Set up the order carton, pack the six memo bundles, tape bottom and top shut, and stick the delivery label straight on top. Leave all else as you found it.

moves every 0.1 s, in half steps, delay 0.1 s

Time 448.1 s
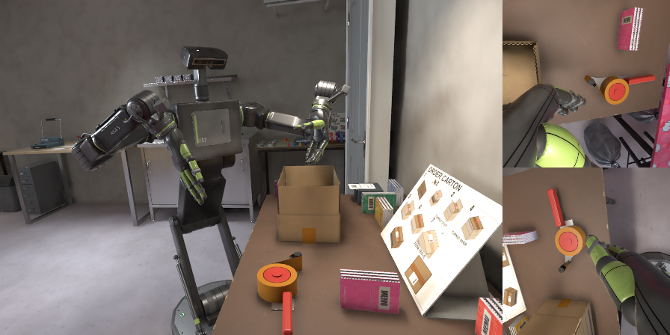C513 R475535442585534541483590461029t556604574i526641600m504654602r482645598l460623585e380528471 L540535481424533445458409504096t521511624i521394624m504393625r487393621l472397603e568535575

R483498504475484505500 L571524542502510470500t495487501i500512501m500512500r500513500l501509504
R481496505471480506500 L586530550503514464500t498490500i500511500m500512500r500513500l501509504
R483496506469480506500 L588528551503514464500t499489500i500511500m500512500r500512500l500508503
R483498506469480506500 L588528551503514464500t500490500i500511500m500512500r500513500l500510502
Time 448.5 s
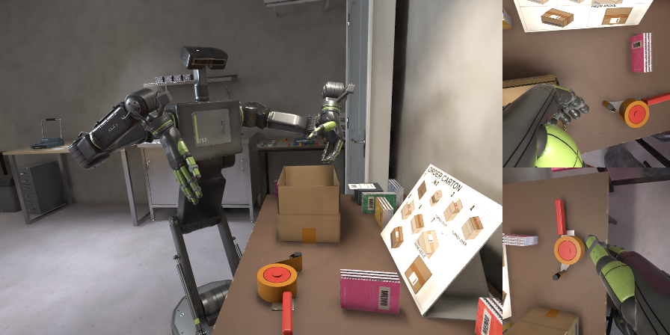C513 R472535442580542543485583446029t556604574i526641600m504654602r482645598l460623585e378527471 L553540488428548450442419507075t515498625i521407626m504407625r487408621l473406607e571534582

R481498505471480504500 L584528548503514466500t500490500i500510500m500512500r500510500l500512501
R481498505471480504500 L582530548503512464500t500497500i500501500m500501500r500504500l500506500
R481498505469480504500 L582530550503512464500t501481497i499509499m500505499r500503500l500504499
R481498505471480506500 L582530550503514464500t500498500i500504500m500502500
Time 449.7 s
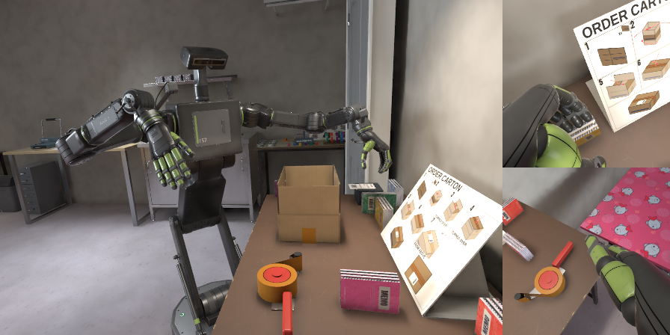C513 R459537445553579530516526405029t556604574i526641600m504654602r482645598l460623585e364525477 L611569520470591470406477527046t515483624i521423625m504422625r488422621l472420609e574532612

R479500507471480504500 L552578531499502490500
R479500507469480504500 L548584529501500494500
R479500507469480504500 L541580526501500496500
R479500507471480506500 L522548515
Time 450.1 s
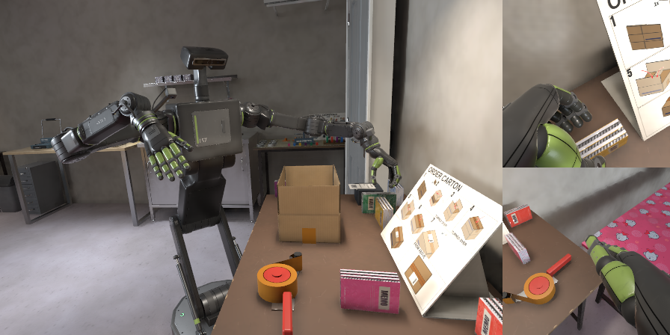C513 R455537445547586519531504405029t556604574i526641600m504654602r482645598l460623585e357525481 L622587526475592472406483529046t515483624i521423625m504422625r488422621l472420609e573536615

R479498507471480506500
R479500507471480504500
R479502507471480504500
R479502507471480504500
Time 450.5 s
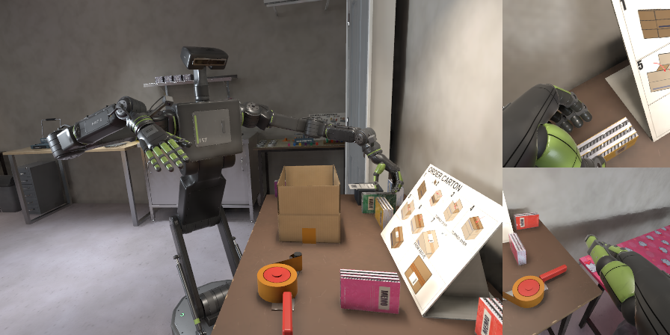C513 R450538446541591505545485412029t556604574i526641600m504654602r482645598l460623585e350523487 L624591528475593471406484529046t515483624i521423625m504422625r487422621l472420609e572538615

R479500507471482504500
R479500507471482504500
R479502507471480504500
R479502507469480504500
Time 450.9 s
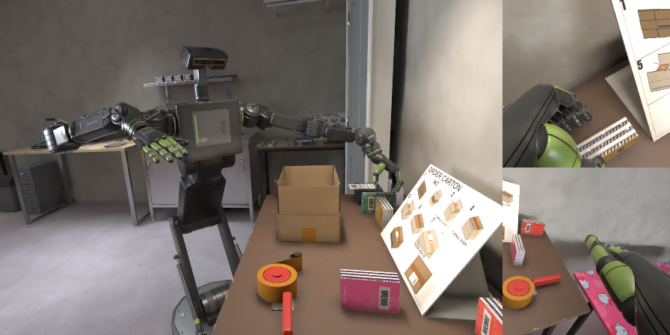C513 R446538446538592492556470423029t556604574i526641600m504654602r482645598l460623585e343519494 L624591528475593471406484529046t515483624i521423625m504422625r487422621l472420609e572538615

R479502507469480504500
R479502507471480506500
R481502507475482505500
R487500504486490502500
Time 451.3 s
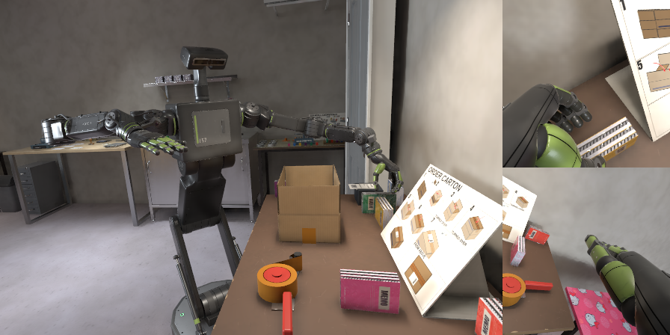C513 R442539447537590477568456441029t556604574i526641600m504654602r482645598l460623585e337514501 L624591528475593471406484528046t515483624i521423625m504422625r487422621l472420609e572538614

hold
hold
R500498500500500500500
hold
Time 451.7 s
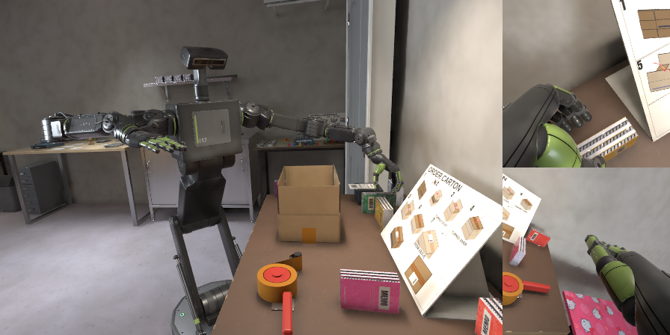C513 R441539447537589472571454447029t556604574i526641600m504654602r482645598l460623585e336512504 L624591528475593471406484528046t515483624i521423625m504422625r487422621l472420609e572538614

hold
L498498500
L498498498
R498498502
hold
